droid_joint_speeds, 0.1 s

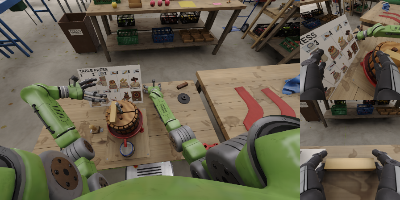R joints -14 -5 49 40 -13 -37 127, 696 -91 30, 81 0 -59, 0 -100 0, 112, tips 18 -64 146, 18 63 147, -18 70 146, -18 -72 147. L joints 35 -16 76 55 113 -135 69, 525 249 259, 42 -73 -53, -87 -50 0, 126, tips 18 74 147, 18 -74 147, -18 -74 147, -18 74 147. Torso joints 650. Base. Camera 102 -7 763, 53 -6 -84, -11 -99 0

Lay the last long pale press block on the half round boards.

[-0.01, -0.02, 0.03, 0.03, 0.01, -0.04, 0.01, 0.19, 0.000, 0.027, 0.014, 0.000, -0.021, 0.010, 0.000, -0.022, 0.011, 0.000, 0.022, 0.011, 0.00, 0.00, 0.00, 0.00, 0.00, 0.00, 0.00, 0.00, 0.000, 0.000, 0.000, 0.000, 0.000, 0.000, 0.000, 0.000, 0.000, 0.000, 0.000, 0.000, 0.000, 0.000, 0.000, 0.00]
